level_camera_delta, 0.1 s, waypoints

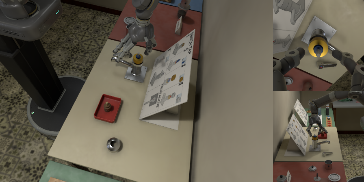R 61 624 628, 0 100 0, -97 0 -26, 62, tips 0 -43 175, 30 111 168, 0 42 178, -30 112 167. Camera 786, 7 84 54, 100 -8 0

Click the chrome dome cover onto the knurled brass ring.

R488471452498472499513t500494501i500512491m500506500r500511491
